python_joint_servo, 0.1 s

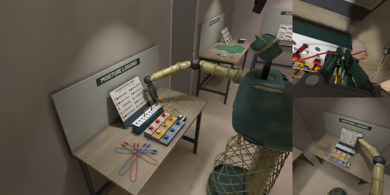R joints 101 13 52 51 137 88 38, 907 -91 137, -38 8 -92, -20 -98 0, 11. Torso joints 728. Base. Camera 300 1427 1166, 37 -77 -52, -91 -40 -5
arm.servo_j([1.763, 0.219, 0.900, 0.894, 2.398, 1.538, 0.663])
arm.gripper.move(0.011)
torso.move(0.728)
base.move(0.000, 0.000, 0.000)

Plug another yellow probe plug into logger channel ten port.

arm.servo_j([1.756, 0.217, 0.898, 0.890, 2.394, 1.532, 0.661])
arm.gripper.move(0.000)
